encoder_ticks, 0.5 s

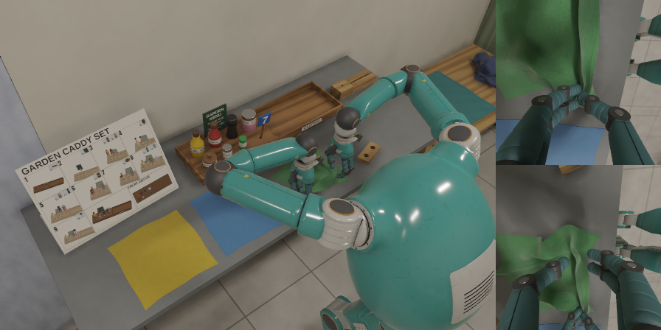R joints 101 51 -72 128 -92 88 99, 356 -64 868, 0 1 -100, -100 0 0, 26, tips 0 -22 146, 12 21 147, -12 21 147. L joints 103 57 -79 130 -94 82 -84, 358 94 846, 0 0 -100, -100 1 0, 0, tips 0 6 145, 12 -3 148, -12 -3 146. Torso joints 413. Base. Camera -344 795 2074, 55 -38 -74, -57 -82 0
3202,2626,1225,3500,1001,3054,3172,26,0,-22,146,12,21,147,-12,21,147,3217,2692,1144,3526,977,2982,1091,0,0,6,145,12,-3,148,-12,-3,146,413,0,0,2048

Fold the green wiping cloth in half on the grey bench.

3207,2716,1265,3498,1055,3068,3082,26,0,-22,146,12,21,147,-12,21,147,3217,2692,1144,3526,977,2982,1091,0,0,-25,125,12,23,132,-12,19,133,413,0,0,2048
